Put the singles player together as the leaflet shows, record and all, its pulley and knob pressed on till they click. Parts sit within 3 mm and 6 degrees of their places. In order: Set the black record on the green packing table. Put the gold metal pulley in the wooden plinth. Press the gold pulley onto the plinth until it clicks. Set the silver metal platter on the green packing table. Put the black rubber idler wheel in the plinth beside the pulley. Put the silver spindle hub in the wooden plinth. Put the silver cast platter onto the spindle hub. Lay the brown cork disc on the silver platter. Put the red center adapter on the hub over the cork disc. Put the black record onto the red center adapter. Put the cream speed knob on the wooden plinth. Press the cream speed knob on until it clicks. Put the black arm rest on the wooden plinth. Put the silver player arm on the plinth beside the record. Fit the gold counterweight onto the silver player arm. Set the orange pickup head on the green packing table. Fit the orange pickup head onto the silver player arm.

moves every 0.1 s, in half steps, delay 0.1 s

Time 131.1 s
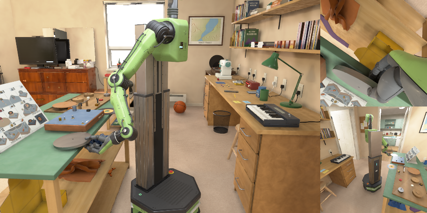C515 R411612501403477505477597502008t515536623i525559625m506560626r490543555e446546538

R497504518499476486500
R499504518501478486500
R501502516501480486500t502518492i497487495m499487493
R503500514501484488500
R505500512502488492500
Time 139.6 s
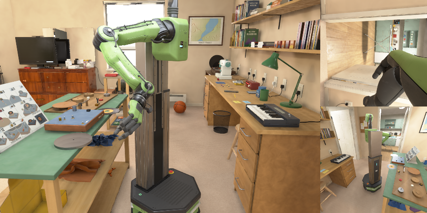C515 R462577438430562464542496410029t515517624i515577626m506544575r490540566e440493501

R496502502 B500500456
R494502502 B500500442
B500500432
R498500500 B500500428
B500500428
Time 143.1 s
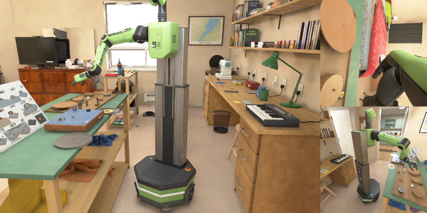C515 R335577696454562564417496445029t515517624i515577626m506544575r490540566e393492726

R500500494 B493501485
hold
hold
hold
R500500498
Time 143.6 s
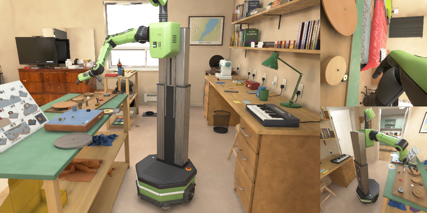C515 R338577706458562566414496449029t515517624i515577626m506544575r490540566e398493734

hold
hold
R500500500500500500500 B500500500
R500504498
R500508500
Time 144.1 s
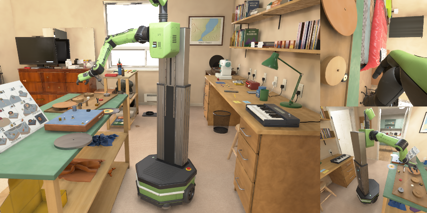C515 R338577706458562566414496449029t515517624i515577626m506544575r490540566e398493735

hold
hold
hold
R488508503500496498500
R472518505500494494500e508518508
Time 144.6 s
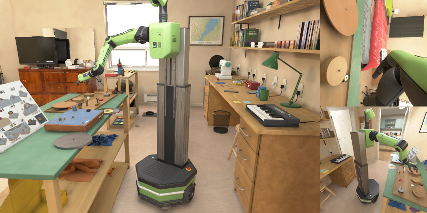C515 R338578706458562566414496449029t515517624i515577626m506544575r490540566e398494735

R455530514499488490500
R443538519497484486500
R437544523495478486500
R439550523495474486500
R449550521495472490500
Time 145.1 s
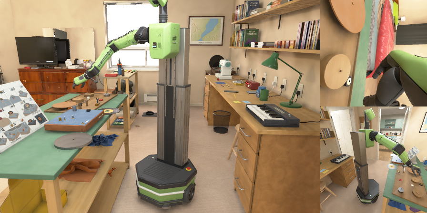C515 R326587710457567560421503439029t515517624i515577626m506544575r490540566e403504738

R463546514494472494500
R474540507494476496500
R484532503496480498500
R490524501496486500500
R494516498496490500500
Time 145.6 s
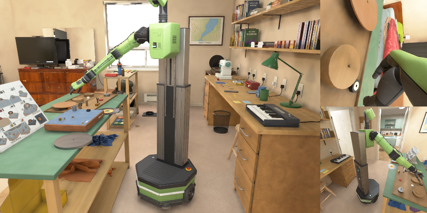C515 R318599713449572547436505423029t515517624i515577626m506544575r490540566e409517737

R496508498
hold
hold
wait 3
R500498500
hold
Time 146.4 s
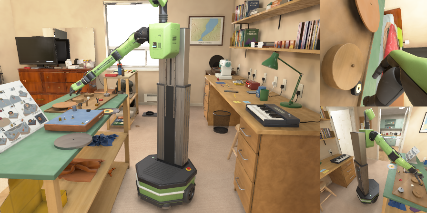C515 R317601713447573543440503420029t515517624i515577626m506544575r490540566e410520736

hold
hold
R496510504500496502500
R491522510500492502500
R491532512500492504500
R490534508498492504500
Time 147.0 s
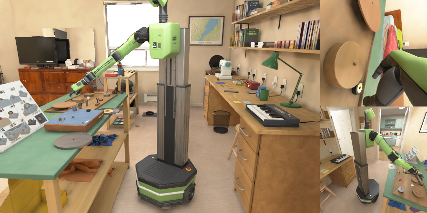C515 R316603714445572542442503419029t515517624i515577626m506544575r490540566e410523735

R492532506498496504500
R492526506500502504500
R494520504500506502500
R496516500
R498510500
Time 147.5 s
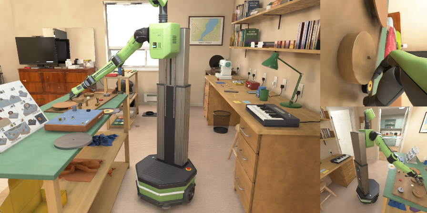C515 R314610716442571540443500418029t515517624i515577626m506544575r490540566e412532728

R500504500500502500500
hold
Rt500505500i500496500
Ri500495500
Rt500505500i500495500
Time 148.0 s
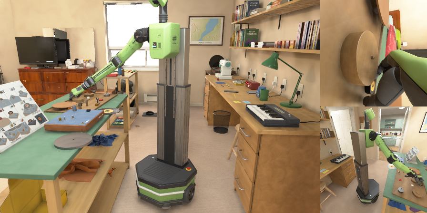C515 R313612716443571541442500419028t515517624i515576626m506544575r490540566e412533726

Rt500504500i500495500
Rt500504500i500495500
Rt500504500i500494500
Rt500504500i500494500
Rt500503499i500496499m500500499
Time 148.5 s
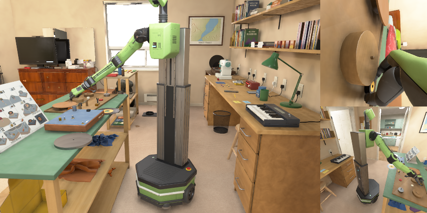C515 R313612716443571541442500419018t515523625i515569626m506544575r490540566e412533726

Rt500507498i501492498m500500497r500500498
Rt501512497i502489496r500500497
Rm500500497
Rt501513497i501489497m500500497r500500497
Rm500500497r500500497
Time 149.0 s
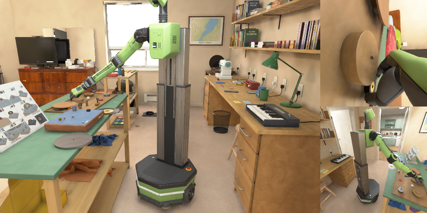C515 R313612716443571541442500419016t515524624i516567625m506544571r490540564e412533726

Rm500500497
Rt501512498m500500497r500500497
R500496500
R498486500500498500500m500500497r500501497
R498472502500496500500
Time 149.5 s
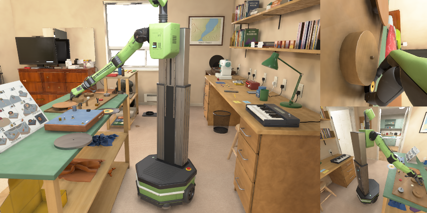C515 R313611716443571541442500419016t515525624i515568625m507544567r490541559e412533726

R500462502m500500497r500501498
R500456502500500498500
R498448504502504496500m500501498r500501498
R496442508502508496500
R493434514502514498500
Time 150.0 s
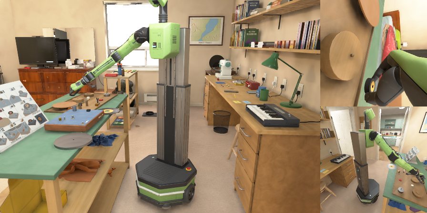C515 R313600717444571542442502419016t515525624i515568625m507544563r490542556e410523734

R491432518504520500500
R492438508504520502500
R500448494502516502500
R507460476500510502500
R514472461
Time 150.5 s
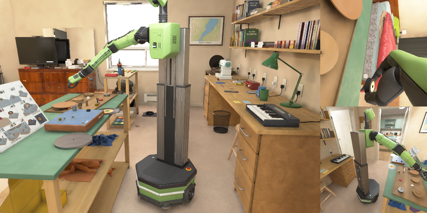C515 R311585719450570551430503428017t515525624i515568625m507545563r490542556e402503737

R527486443500498498500
R538496426498492498500
R548502411498484496500
R549504403498478496500
R549500401498474498500
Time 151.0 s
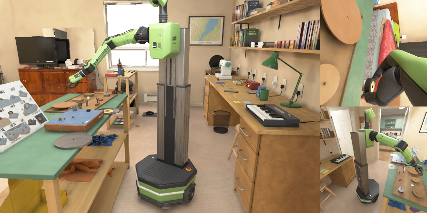C515 R320583700448572547435503424017t515525624i515568625m507545563r490542556e398495734

R547494401498472500500
R541488410498474500500
R536486420496478502500
R529486436496482502500
R523486449496486502500
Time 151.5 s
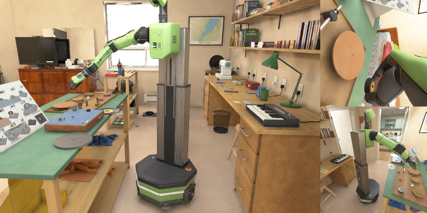C515 R331581677439572533453501412017t515525624i515568625m507545563r490542556e401502736

R516488463498490502500
R511492475498494502500
R505496488
R502498496500498500500
hold
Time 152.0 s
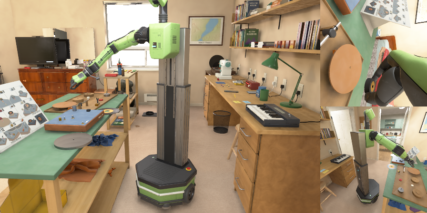C515 R334578670436572528459499409017t515525624i515568625m507545563r490542556e402505736

hold
B500500501
B502500507
B504500520
R500500496 B507500535
